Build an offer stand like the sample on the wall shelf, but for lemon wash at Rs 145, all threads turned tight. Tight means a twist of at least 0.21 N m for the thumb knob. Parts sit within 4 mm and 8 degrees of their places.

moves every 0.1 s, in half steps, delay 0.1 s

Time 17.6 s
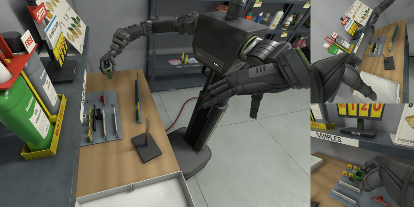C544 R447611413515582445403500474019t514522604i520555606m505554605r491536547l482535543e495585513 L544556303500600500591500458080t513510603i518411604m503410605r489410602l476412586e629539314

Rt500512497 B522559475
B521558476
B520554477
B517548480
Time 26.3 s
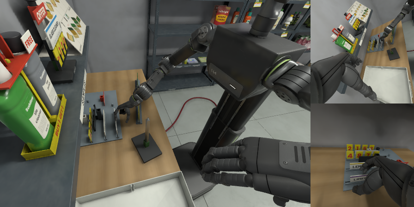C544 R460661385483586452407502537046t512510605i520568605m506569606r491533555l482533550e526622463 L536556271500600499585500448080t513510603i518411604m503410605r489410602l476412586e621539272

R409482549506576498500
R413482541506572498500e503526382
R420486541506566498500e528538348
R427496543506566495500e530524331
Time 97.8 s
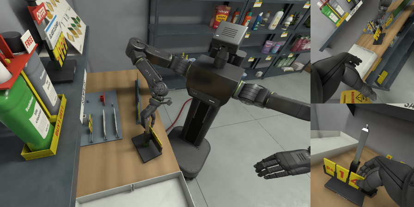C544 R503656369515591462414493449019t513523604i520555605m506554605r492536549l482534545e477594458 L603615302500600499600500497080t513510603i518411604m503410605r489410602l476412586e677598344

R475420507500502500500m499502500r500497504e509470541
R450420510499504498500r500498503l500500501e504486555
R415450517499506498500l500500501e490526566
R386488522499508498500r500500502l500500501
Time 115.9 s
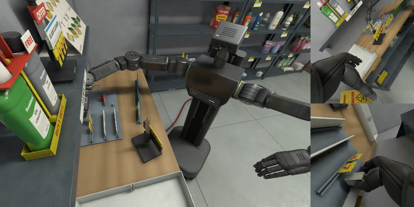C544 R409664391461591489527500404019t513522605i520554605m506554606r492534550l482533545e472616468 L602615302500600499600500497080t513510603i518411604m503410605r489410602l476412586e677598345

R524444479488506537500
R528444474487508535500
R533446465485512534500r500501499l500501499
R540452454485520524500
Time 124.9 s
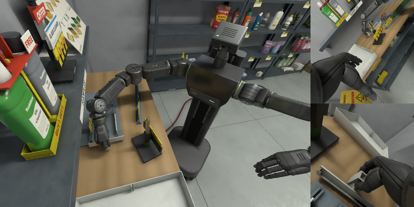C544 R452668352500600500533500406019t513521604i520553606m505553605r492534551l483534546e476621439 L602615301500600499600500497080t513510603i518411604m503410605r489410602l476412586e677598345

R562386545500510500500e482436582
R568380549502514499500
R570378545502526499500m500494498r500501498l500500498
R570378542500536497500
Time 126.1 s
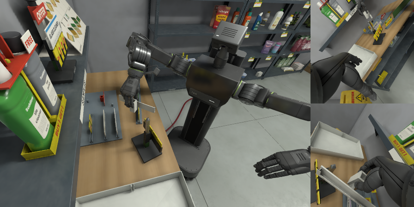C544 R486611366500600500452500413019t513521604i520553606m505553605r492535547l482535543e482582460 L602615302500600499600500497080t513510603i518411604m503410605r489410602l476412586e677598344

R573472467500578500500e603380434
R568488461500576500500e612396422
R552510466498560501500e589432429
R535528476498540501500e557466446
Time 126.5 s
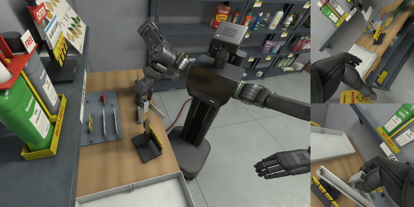C544 R498609360500600500419500441019t513521604i520553606m505553605r492535547l482535543e499564449 L603615301500600499600500497080t513510603i518411604m503410605r489410602l476412586e677598344

R517530489500522500500
R507522500
hold
hold
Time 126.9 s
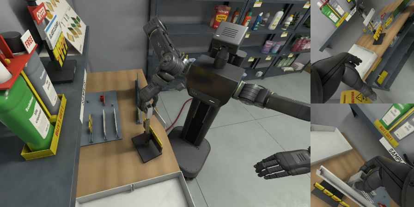C544 R500613358500600500414500449019t513521604i520553606m505553605r492535547l482535543e503563445 L602615302500600499600500497080t513510603i518411604m503410605r489410602l476412586e677598344

hold
hold
hold
hold
R497508500497500500500
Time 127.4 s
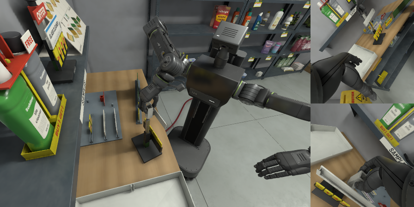C544 R500613358500600500414500449019t513521604i520553606m505553605r492535547l482535543e503563445 L603615301500600499600500497080t513510603i518411604m503410605r489410602l476412586e677598344

R496518498494500499500
R496528498
R496536501
R498554504
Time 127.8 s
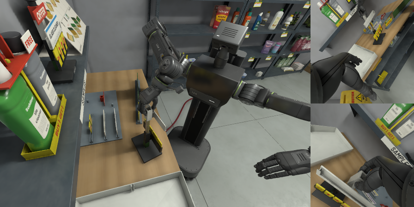C544 R499617357500600498414499449019t513521604i520553606m505553605r492535547l482535543e501564445 L603615301500600499600500497080t513510603i518411604m503410605r489410602l476412586e677598344

R498574504e489514483
R500594503e489518476
R500602503
R500588503e479532473
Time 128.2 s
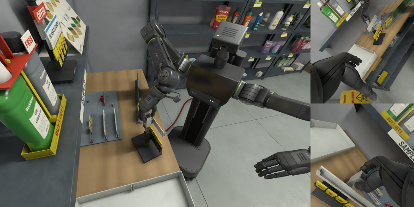C544 R499631357500600498414499449019t513521604i520553606m505553605r492535547l482535543e499567442 L603615302500600499600500497080t513510603i518411604m503410605r489410602l476412586e677598344

R500566503e474536479
R500538503e477528487
R501520504
hold
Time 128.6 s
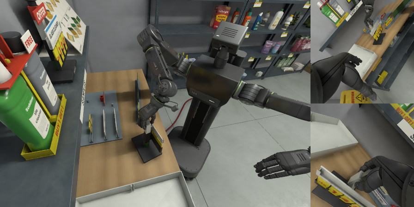C544 R499640357500600498414499449019t513521604i520553606m505553605r492535547l482535543e496572439 L603615301500600499600500497080t513510603i518411604m503410605r489410602l476412586e677598344

hold
R500498503
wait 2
R501500504t500506499i500497499m500497499
R502502506t499500500i500499500m500499500
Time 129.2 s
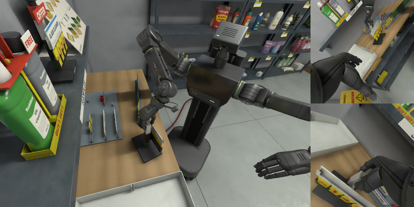C544 R499641358500600498414499449020t513520604i520553606m505553605r492535547l482535543e496572439 L603615301500600499600500497080t513510603i518411604m503410605r489410602l476412586e677598345

Rt500499500i500501500m500501500
R502502506t500499500i500502500m500502500
Rt500498500i500502500m500502500
R499500506t500497500i500503500m500503500
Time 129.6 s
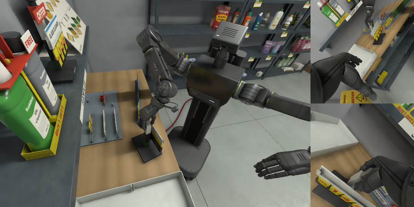C544 R500641358500600498414499449024t512519604i520555606m506555606r492535547l482535543e496572439 L603615301500600499600500497080t513510603i518411604m503410605r489410602l476412586e677598345

R498498507t500495500i499509499m500508499r500499503l500500501
R493492513t500498500i500507499l500499504
R483482528499502498500i500504500m500504500r500499506
R468474547496504498500l500499502
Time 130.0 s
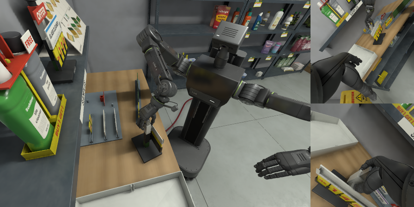C544 R499640360500600498414499449035t512515604i520563605m506563605r492534551l482534546e495572441 L603615301500600500600500497080t513510603i518411604m503410605r489410602l476412586e677598345

R441484565493508498500l500500501
R416504574492510496500r500500502l501499503
R396528572491512494500e434564591
R386544565488514494500r500500502e428590587
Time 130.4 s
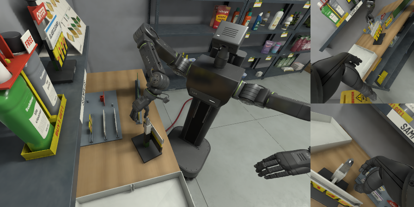C544 R487640370502600493411499454034t512516604i520563606m506562605r492534555l482533549e487576456 L603615302500600499600500497080t513510603i518411604m503410605r489410602l476412586e677598344

R382554557488514494500e432606582
R381558555488516494500e445608580
R382558557489516496500e458606577
R382556557488516497500e470602573
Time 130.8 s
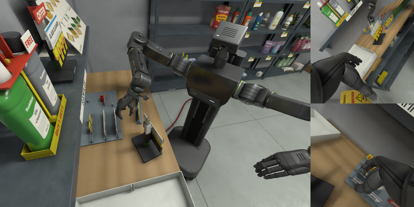C544 R467649379506599486408500461034t512516604i520563606m506562605r492534556l482532550e477594470 L602615302500600499600500497080t513510603i518411604m503410605r489410602l476412586e677598344

R384556556488514497500e479598569
R384558556488514497500e489582561
R391560558489512496500e496566551
R401562558490512497500
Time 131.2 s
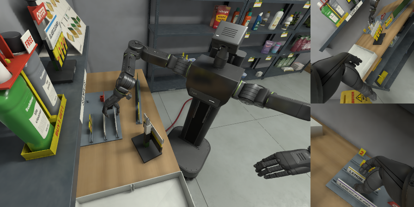C544 R447659388507597478405500469034t512516604i520563606m506562605r492534556l482532550e474609481 L602615302500600499600500497080t513510603i518411604m503410605r489410602l476412586e677598344

R420558553493508498500
R440550546
R463534531
R482518519498502501500
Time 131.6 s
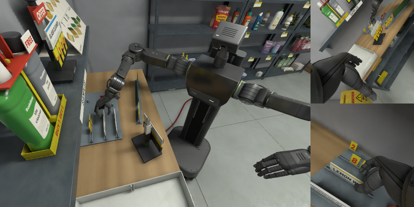C544 R435668396508597475404500472034t512516604i520563606m506562605r492534556l482532550e475614486 L602615302500600499600500497080t513510603i518411604m503410605r489410602l476412586e677598344

R493506508
hold
hold
hold
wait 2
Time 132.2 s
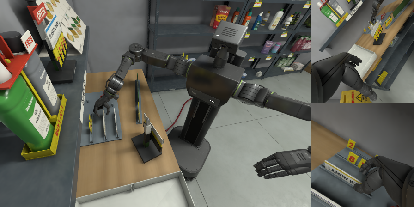C544 R434669397507597475404500473034t512516604i520563606m506562605r492534556l482532550e475615487 L602615302500600499600500497080t513510603i518411604m503410605r489410602l476412586e677598344

R503498500
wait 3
R503508500t500505500i500494500m500495500
R503516500
R503522500t500505500i500494500m500494500
R503524500t500504500i500494500m500494500
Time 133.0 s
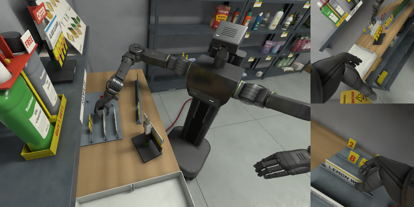C544 R434671396507597475404500473024t512520604i520557606m506557606r492534556l482532550e475615486 L602615302500600499600500497080t513510603i518411604m503410605r489410602l476412586e677598344

R503522500t500504500i500494500m500494500
R502520499t500504500i500494500m500494500
R502512499t500504500i500493500m500494500
R501508502t500505500i500494500m500494500
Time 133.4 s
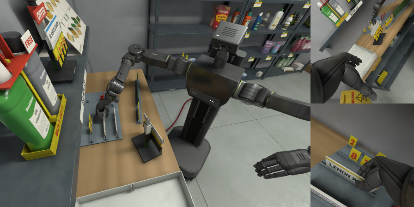C544 R435675396507597475404500473012t513525605i520549606m506550606r492534556l482532550e474616485 L602615302500600499600500497080t513510603i518411604m503410605r489410602l476412586e677598344

Rt500505500i500493500m500494500
Rt500505500i500494499m500494499
Rt500505500
Rt500505500m500499499
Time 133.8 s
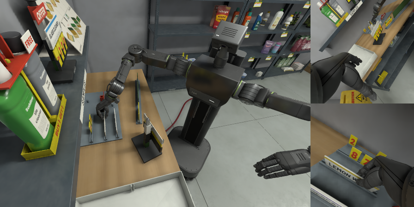C544 R435675396507597475404500473002t513530605i521544606m506544606r492534556l482532550e474616485 L602615302500600499600500497080t513510603i518411604m503410605r489410602l476412586e677598344

Rt500504499i499496499m499497499r500500499
Rt501508497i498494498m499495498r500500498l500501499
Rt501512495i497492497m499493497r500500497l500500498
hold
R503490500r500500498l501500498
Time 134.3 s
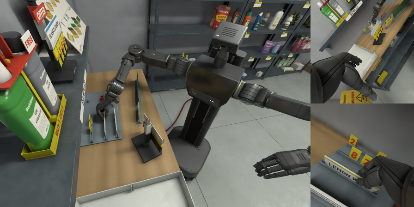C544 R435675396507597475404500473000t513531604i520543606m505543605r492534553l482533548e474616485 L602615302500600499600500497080t513510603i518411604m503410605r489410602l476412586e677598344

R503480500r500500498l501501498
R502462503r500500498
R502442503r500500498l500500498
R503418500
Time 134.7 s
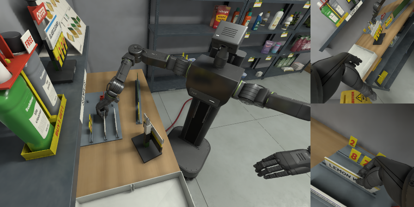C544 R435672396507597475404500473000t512530604i520543606m505543605r492534551l483534546e475615486 L602615302500600499600500497080t513510603i518411604m503410605r489410602l476412586e677598344

R507402500500496500500r500500498l500500498
R525394493497488500500
R549394488496476498500
R569404482493466498500r499501498l500501499
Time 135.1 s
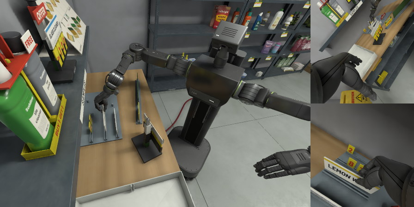C544 R437656395508596474405500469000t512531604i520543606m505543605r492534549l482533544e476613488 L602615302500600499600500497080t513510603i518411604m503410605r489410602l476412586e677598344

R583412477492458496500
R592420475491454494500
R593424474491454492500
R581434478492460493500
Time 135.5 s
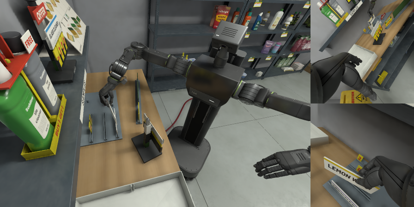C544 R451641391516595473415500448000t512531604i520542606m505543605r491535548l482534543e476611490 L602615302500600499600500497080t513510603i518411604m503410605r489410602l476412586e677598344

R567446482494466495500
R544464489495478496500
R525480493
R510490497499494498500
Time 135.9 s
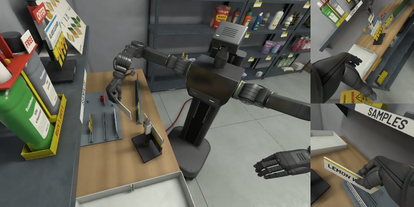C544 R461633388523594473425500434000t512531604i520542606m505543605r491535548l482534543e476610489 L602615302500600499600500497080t513510603i518411604m503410605r489410602l476412586e677598344

hold
hold
hold
R529492498495490496500
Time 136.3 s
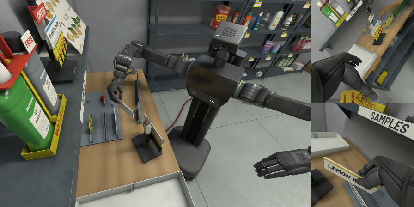C544 R462632388524593474427500432000t512531604i520543606m505543605r491535548l482534543e476610489 L602615302500600499600500497080t513510603i518411604m503410605r489410602l476412586e677598344

R558486494491478492500
R590478489489468488500e502494503
R606476484489468488500e502488499
R618482473494480495500
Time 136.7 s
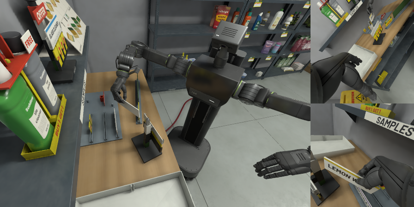C544 R472630386531591473435500424000t512531604i520542606m505543605r491535548l482534543e477609490 L602615302500600499600500497080t513510603i518411604m503410605r489410602l476412586e677598344

R619492465500498503500
R610502456507518510500
R599510455513532513500
R586514454515540516500e506420395
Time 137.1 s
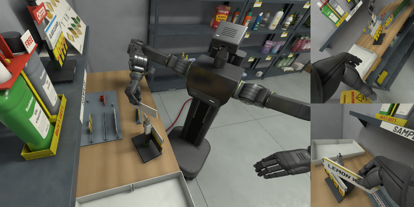C544 R491629380530592474435499424000t512531604i520543606m505543605r491535548l482534543e476602480 L602615302500600499600500497080t513510603i518411604m503410605r489410602l476412586e677598344

R576516457513542517500e519410387
R559518462511542514500e532408393
R543518467507540510500e537418406
R524514479504530505500e534438436
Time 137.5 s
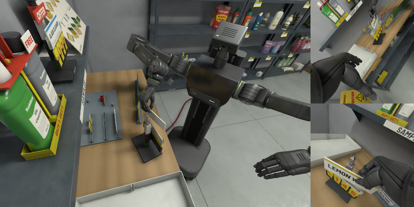C544 R503632373515596476419498441000t512531604i520543606m505543605r491535548l482534543e480587463 L603615301500600499600500497080t513510603i518411604m503410605r489410602l476412586e677598344

R512508489501518502500e525460463
hold
hold
hold
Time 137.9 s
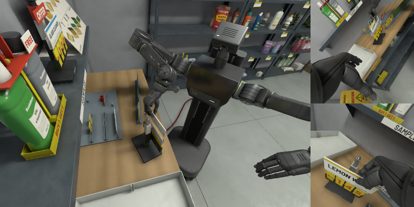C544 R505634370511596476413498451000t512531604i520542606m505543605r491535548l482534543e483582458 L603615301500600499600500497080t513510603i518411604m503410605r489410602l476412586e677598344

hold
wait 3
R498500504
hold
hold
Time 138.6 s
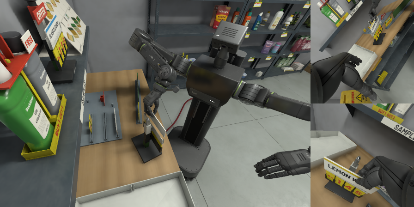C544 R505634370511596476413498450000t512531604i520543606m505543605r491535548l482534543e483582458 L603615302500600499600500497080t513510603i518411604m503410605r489410602l476412586e677598344

R501498504
R501498504501502502500
hold
hold
R496498498
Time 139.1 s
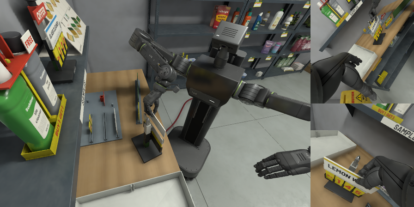C544 R505634370510597476413497451000t512531604i520543606m505543605r491535548l482534543e483582458 L603615302500600499600500497080t513510603i518411604m503410605r489410602l476412586e677598344

R491498494500500503500e506490495
R487498493e509486496
R485498494e510484497
R489500496
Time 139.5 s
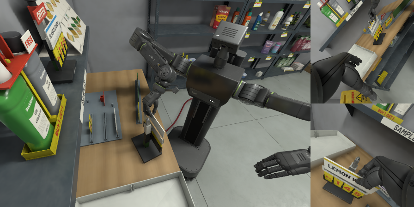C544 R503634369509597476413496451000t512531604i520543606m505543605r491535548l482534543e484580458 L603615302500600499600500497080t513510603i518411604m503410605r489410602l476412586e677598344

R494498495t500512496i499494498m500496498r500501499l500501499
R499500496
R504500495
R505500494
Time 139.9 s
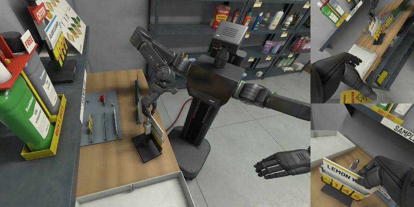C544 R502634368509597476413496451000t512531604i520542606m506543606r491535547l482535543e484579457 L603615302500600499600500497080t513510603i518411604m503410605r489410602l476412586e677598344

R505500496
R503504500497500500500
R501508502496500498500
R501516504496500498500
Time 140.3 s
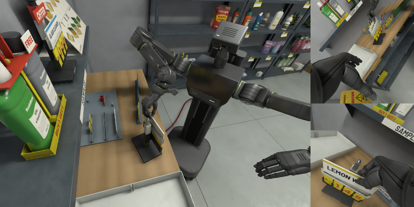C544 R503634367509597476413496451000t512531604i521542606m506543605r491535547l482535542e484580456 L603615302500600499600500497080t513510603i518411604m503410605r489410602l476412586e677598344

R499520506496500498500
R500526507496500498500
R500528507
R501526504
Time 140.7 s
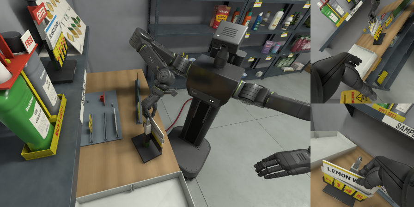C544 R503637368510596474413496451000t512531604i521542606m506543605r491535547l482535542e483582457 L603615302500600499600500497080t513510603i518411604m503410605r489410602l476412586e677598344

R500522503
Rt502512496m499495497r500501500
hold
hold
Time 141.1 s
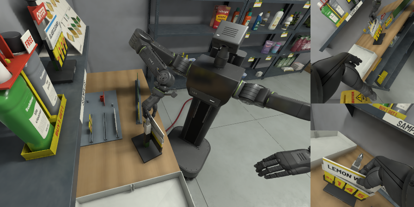C544 R503639368510596473413496451000t512531604i521542606m505543605r492536546l482535542e483582456 L603615302500600499600500497080t513510603i518411604m503410605r489410602l476412586e677598344

R497512502
hold
hold
R498504504
R498498504
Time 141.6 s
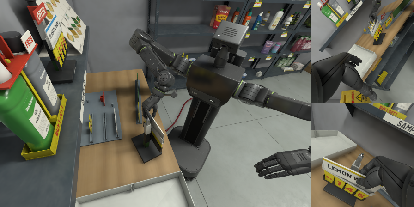C544 R503639368510596474413496451000t512530604i521542606m505543605r492536546l482535542e483582456 L603615302500600499600500497080t513510603i518411604m503410605r489410602l476412586e677598344

R497494502
R498492504
R498492504497504500500
R498494504497506500500e506492498
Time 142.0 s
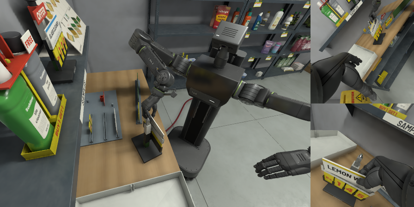C544 R503638368511596473412496452000t512531604i521542606m505543605r492536547l482535542e483582457 L602615301500600499600500497080t513510603i518411604m503410605r489410602l476412586e677598344

R497496502500506500500
R496498501500506500500
hold
hold
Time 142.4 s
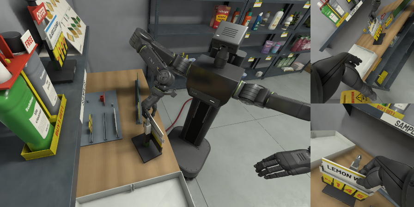C544 R502638368510596473411496455000t512530604i521542606m505543605r492536547l482535542e484581456 L603615302500600499600500497080t513510603i518411604m503410605r489410602l476412586e677598344

hold
R500500500
R503498498
R504498495
R504498495
